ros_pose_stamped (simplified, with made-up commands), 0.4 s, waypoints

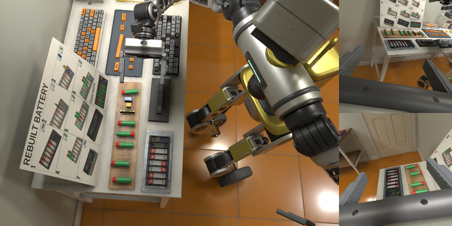R 405 -122 270, 37 88 -29, 92 -38 1, 110. L 224 408 239, 63 -72 -29, -74 -67 4, 110. Base. Camera 509 288 1059, -17 -33 -93, -93 35 4
right_pose: {position: {x: 0.4053, y: -0.1216, z: 0.2697}, orientation: {x: -0.667, y: -0.449, z: -0.497, w: 0.328}}
right_gripper: {position: 0.1100}
left_pose: {position: {x: 0.2242, y: 0.4079, z: 0.2387}, orientation: {x: 0.739, y: -0.313, z: 0.539, w: 0.257}}
left_gripper: {position: 0.1100}
base: {forward: 0.0000, left: 0.0000, turn_left: 0.000}

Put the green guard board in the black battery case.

right_pose: {position: {x: 0.4045, y: -0.1224, z: 0.2708}, orientation: {x: -0.666, y: -0.448, z: -0.498, w: 0.327}}
left_pose: {position: {x: 0.2244, y: 0.4072, z: 0.2384}, orientation: {x: 0.738, y: -0.313, z: 0.539, w: 0.257}}
base: {forward: 0.0234, left: 0.0005, turn_left: 0.048}
